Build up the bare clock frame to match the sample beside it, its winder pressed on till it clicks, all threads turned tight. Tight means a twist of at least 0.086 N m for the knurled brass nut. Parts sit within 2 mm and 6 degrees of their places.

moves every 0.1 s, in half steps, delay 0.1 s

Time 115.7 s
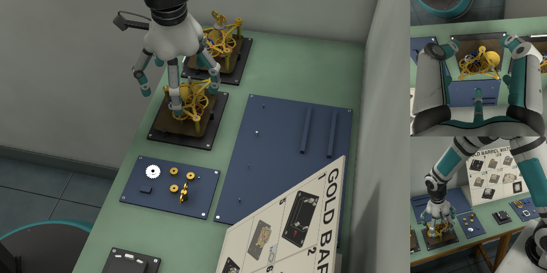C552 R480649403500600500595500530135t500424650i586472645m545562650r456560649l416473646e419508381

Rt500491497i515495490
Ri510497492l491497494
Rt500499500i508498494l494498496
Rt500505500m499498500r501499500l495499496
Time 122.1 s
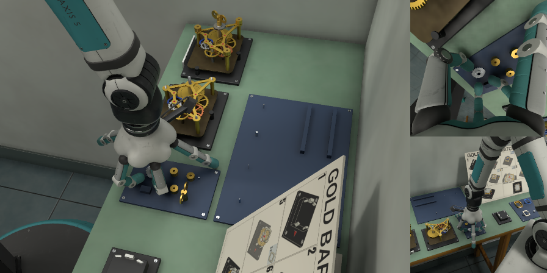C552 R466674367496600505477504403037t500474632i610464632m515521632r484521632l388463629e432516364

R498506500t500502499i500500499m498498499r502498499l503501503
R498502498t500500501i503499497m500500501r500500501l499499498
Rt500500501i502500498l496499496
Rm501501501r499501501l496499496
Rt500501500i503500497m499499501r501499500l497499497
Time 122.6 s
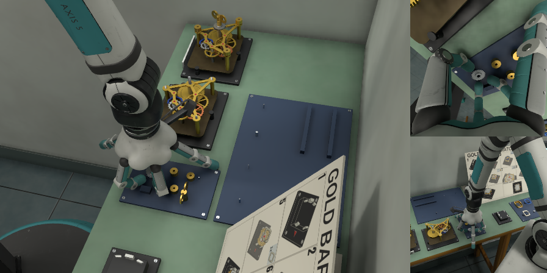C552 R466675367496600505477504403035t500474633i610464632m515520632r485521633l390464632e433517364

Rt500505500m497497501r503496500
Rt500505500
Rt500505500i503499497m497496500r503496500
Rt500505500m497496500r503496500
Rt500505500m498496500r503496500
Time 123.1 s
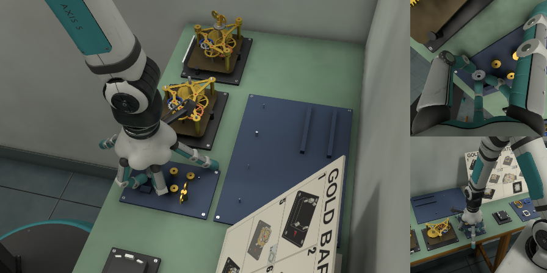C552 R466675367496600505477504403025t500480633i610464632m511516632r488517633l390464632e433517364

Rt500501499i502500498m500499499r501499499l498499498
Rt500502497i499501501m499498498r502498497l501500501
Ri497502503l504501503
Rt500504498i495502504m498497498r502497498l505502504
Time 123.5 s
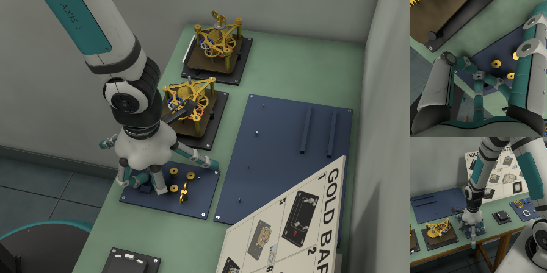C552 R466674367496600505477504403022t500481632i609464632m511515632r489515632l391464633e433517364

R498500500t500503499i495502505r502497499l505502504
Ri494502505l506502505
Rm497496498l506502504
hold
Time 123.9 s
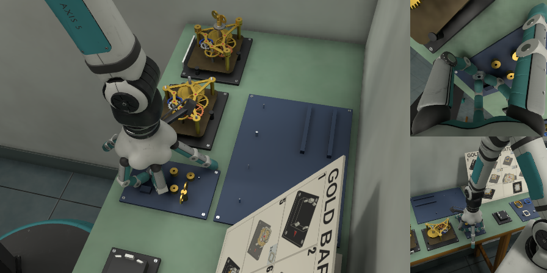C552 R466674367497600505477504403021t500482632i607464634m511515632r489515633l397466638e433516364

R498500498l501500501
R496496498l503501502
R496492500
R498488500l500500499
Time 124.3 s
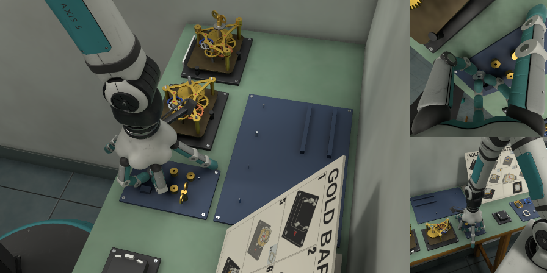C552 R466674367497600505477504403021t500482632i606464635m511515633r489515633l402468641e432516364

R498480498l500500499
R498470498l501501501
R498452498i499501501r503498498l504502502
R498434500
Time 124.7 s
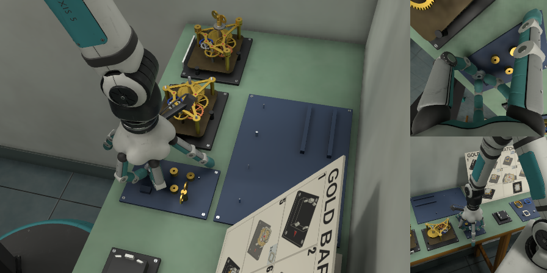C552 R466669367496600505477504403021t500482632i603466638m511515633r489515633l403469641e427511364

R500422500500502500500
R500422498500504500500
R500436494496514500500
R503460490494526498500
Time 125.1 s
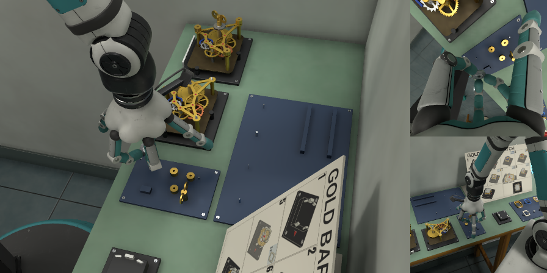C552 R466653366497600505474504404021t500482632i602467638m511515633r490515633l407470643e414502364

R505498490494530496500
R503534490494526498500
R500560494496514498500
R500572496
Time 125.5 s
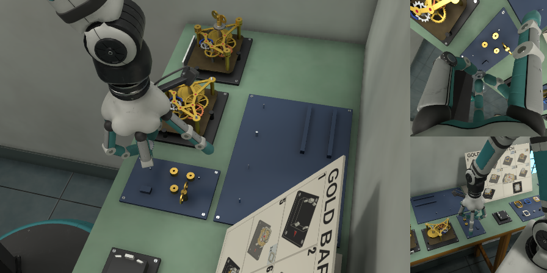C552 R467655364500600501456500410021t500482632i602467638m511515633r490515633l407470643e418505364

R500574498
R498568498500500500500
R496552500
R498534500
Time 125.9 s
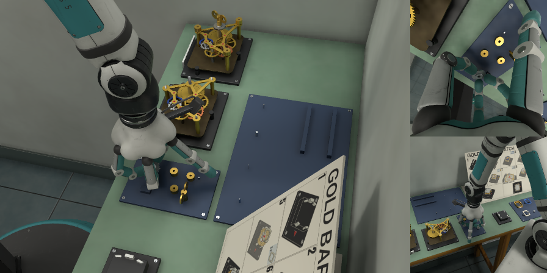C552 R467671364499600500455500411021t500482632i602467638m511515633r490515633l407470643e430514364

R498518500
R498508498
Rt500502499m497496496
hold
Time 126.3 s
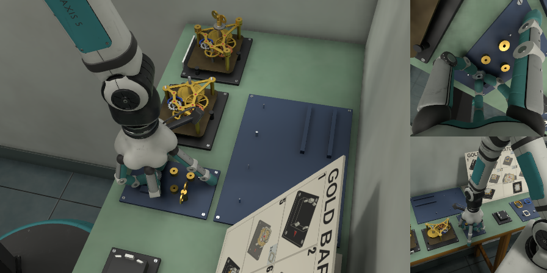C552 R467674364501600500455500411021t500482632i603466638m511515633r490515633l407470643e432516364

hold
Rt500501500i500501500m499498499r501499499
Rt500501500i500499500m500500501r501500500
Rt500500499i500499500m501501500r500501500
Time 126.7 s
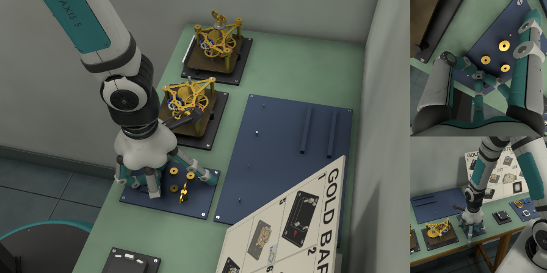C552 R467674364501600500455501411021t500481633i603467638m511515633r490515633l407470643e432516364

Rt500499499i501500500m501501500r499501500
Rm501501500
Rt500498500m501502500r498501500
Rt500495500m503504500r497504500l499500499
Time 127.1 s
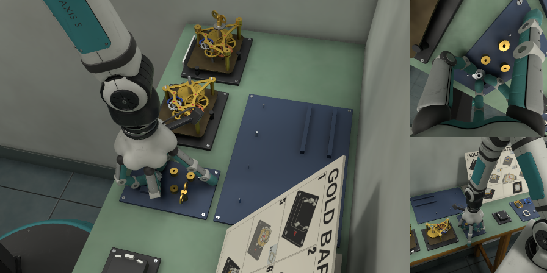C552 R467674364501600500455501411024t500480632i603466638m512516633r489516633l407470643e432516364

Rt500493501i505498496m504506500r495506500l490497494
Ri504499496l486495491
Rt500497500i509497492m502503500l487495491
Ri508498493r499501500l491497493
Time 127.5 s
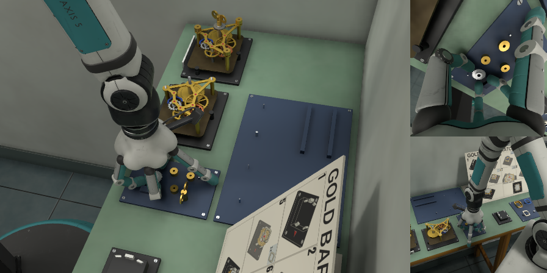C552 R467674364500600500455500411037t500474633i606465635m515521633r484522633l396467636e432516364

Ri507498494l494498495
Ri502499498l496499496
Rl497499498
Ri499500501
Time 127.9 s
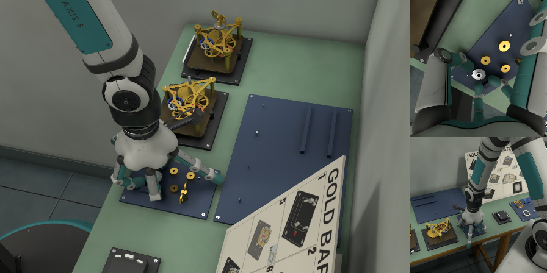C552 R467674364500600500455500411038t500473632i613463629m516522633r484522633l389464630e432516364

hold
hold
R498496500
R498492500
R498482500
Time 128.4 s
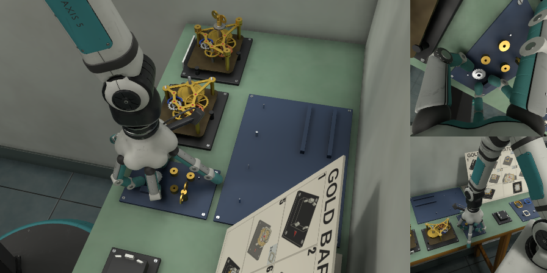C552 R467674364500600500455500411039t500473632i613463629m516522633r484522633l387464629e432516364

R498470498
R498454498
R498442500m501500500
R498438500
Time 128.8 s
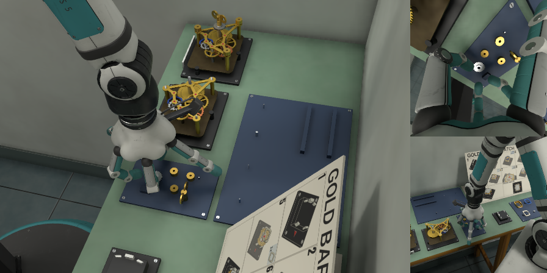C552 R467665364500600500455500411039t500473632i613463629m516522633r484522633l387464629e424509364

R498444498t500498501m501501500r499501500
R498466498m501502500r498502500
Rt500499500m500501500r499501500
R500514500t500498500m501502500r499502500
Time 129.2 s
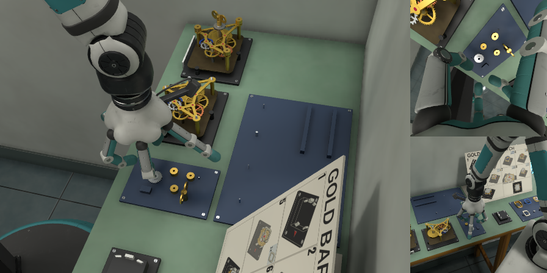C552 R467657364500600500455500411042t500471633i613463629m517523633r483523633l387464629e418505364

R500534500
R500544498t500498500
R498542498
R498528498
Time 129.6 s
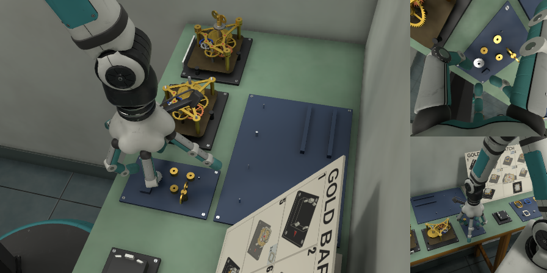C552 R467666364500600500455500411045t500469633i613463629m518525633r482525633l387464629e425510364

R498512500
R498502500
hold
R498500498
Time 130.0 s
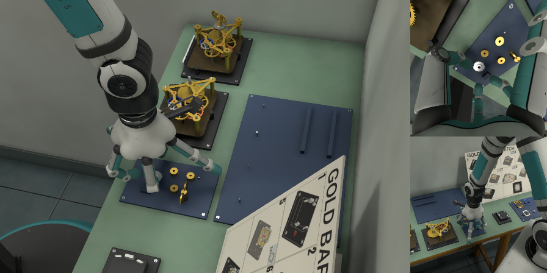C552 R467667364500600500455500411045t500469633i613463629m518525633r482525633l387464629e427511364

hold
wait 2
R498502500t500499500m500499499r501499499
R498506498t500501499i499501501m498498498r502497498l501500501
R500510498500502500500t500500499i500500499m499499500r501498500l500500499
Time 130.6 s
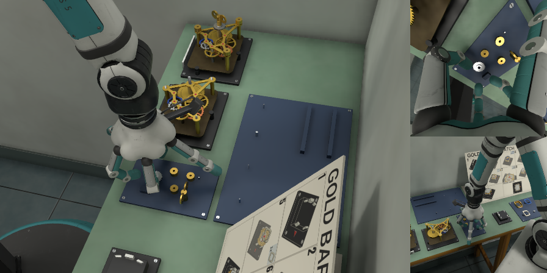C552 R467668364500600500455500411044t500469633i612463630m517524632r483524632l387464629e427512364

R500512498t500504500i501500499m498497500r502497500
R498516498
R498520498m499498500l498499498
R498520498m500500501
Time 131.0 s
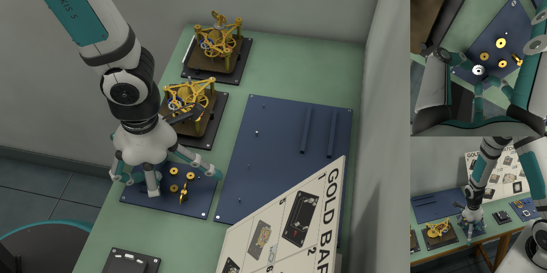C552 R467672364500600500454500411037t500472633i613463629m516521632r485521632l391465632e431515364

R498516498t500503498i497501503m499499499r501498499l498499498
R498510498t500501500i499500500m499500500r500500501l496499496
R498504500
Rm500500501
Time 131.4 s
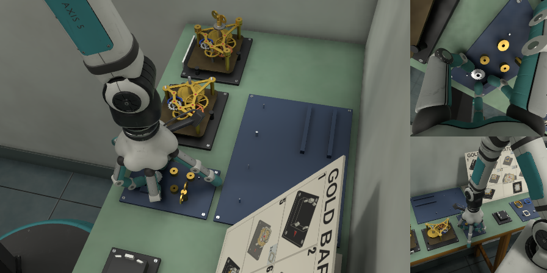C552 R467675364500600500454500411036t500474632i611464630m515521632r485520633l390464632e433516364

R498500498r500501500
Rt500501500i501500500m499499500r501499500l498499498
Rt500505500m497496500r503496500
Rt500508500
Rt500504500m497496500r503496500
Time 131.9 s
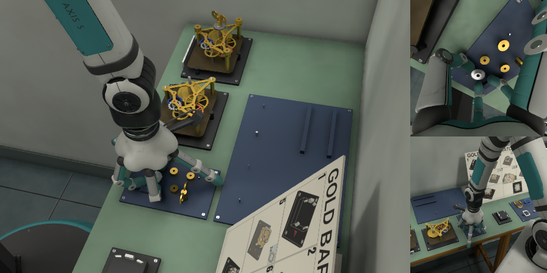C552 R467675364500600500454500411031t500477632i613463629m514519633r486518633l389464631e433516364

Rt500504500m497496500r504496500
Rt500504500m497496500
Rt500500499m499500500r501500500
Rt500501498i498501502m499500498r502499498l500500499
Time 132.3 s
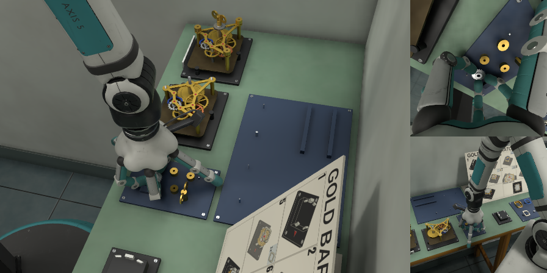C552 R467675364500600500454500411022t500481633i613463629m512515633r488515633l389464631e432516364

Rt500502498i495502505m499499498r502498498l503501503
Ri494502505l504502504
Ri495501504m499499500
Ri496501504l502501502
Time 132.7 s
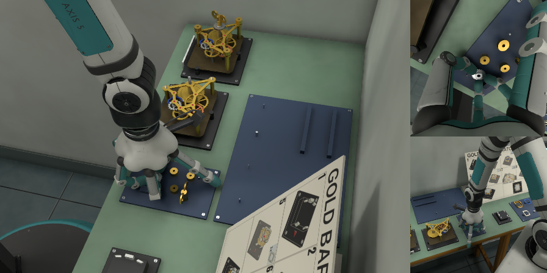C552 R467675364500600500454500411022t500481632i608465633m512515632r489515632l393466635e433516364

Ri494502505l502500501
Rm498499499r502498498l502500502
R498496500500500500500l502501502
R498492500t500503499l505502503
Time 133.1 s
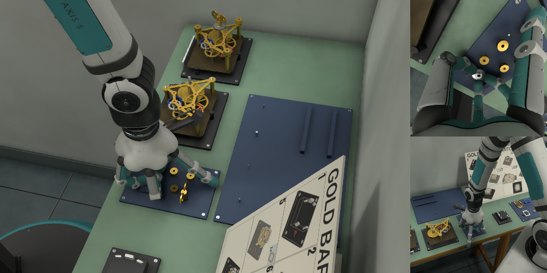C552 R468674364501600500454500411021t500481632i605466636m511515632r489515632l396466637e432516364

R496484500m499498499l503501502
R496478500
R498474498
R500468498
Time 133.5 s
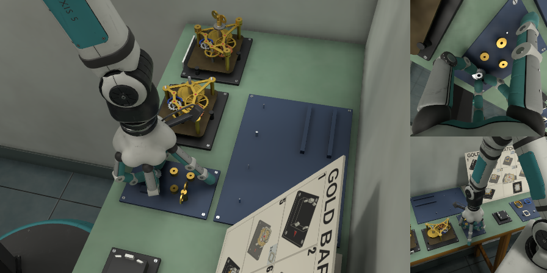C552 R467670364500600500454500411021t500482633i601468639m511515632r489515632l403468642e429513364

R500450498
R500430500
R498420502
R501420508r501497499
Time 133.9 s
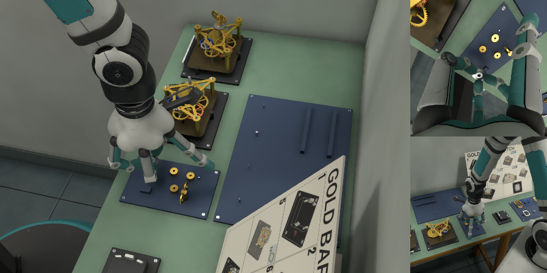C552 R467657364500600500454500411021t500482633i601468640m511515632r489515632l403468642e418505364

R510432527
R519446549
R527466574
R532482590
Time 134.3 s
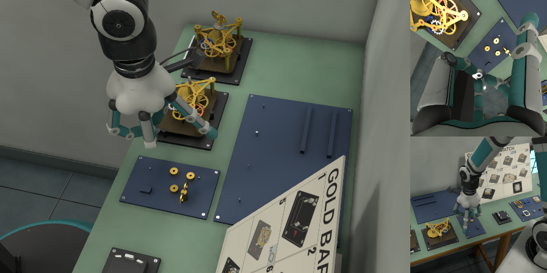C552 R471645375500600500454500411021t500482633i601468640m511515632r489514632l403468642e410501368

R534494597500498500500
R534498597
R534498595502498500500
R534500591
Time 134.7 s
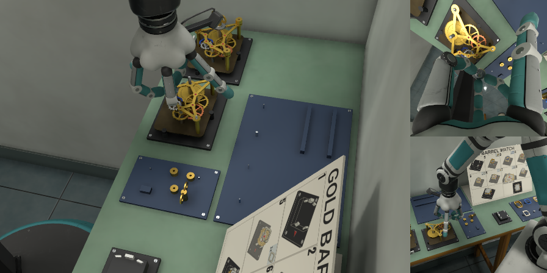C552 R479644396500600499455499411021t500482633i601468640m511515632r489514632l403468642e415504377

R527514576
R518528555
R510534531
R503534510
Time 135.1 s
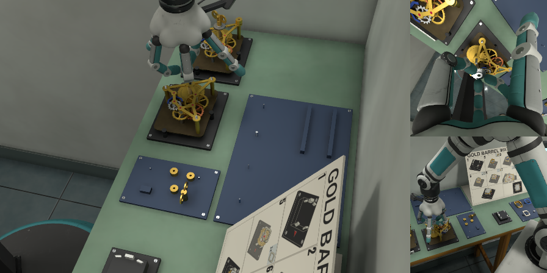C552 R483650409500600499456499410021t500482633i601468640m511515632r489514632l403468642e421510384

R500524500
R500512498
hold
hold
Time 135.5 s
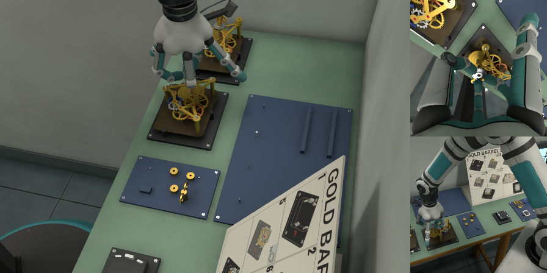C552 R484653410500600500456500410021t500482633i601468640m511515632r489514632l403468642e423512385

R498498496
hold
hold
hold
R498500498
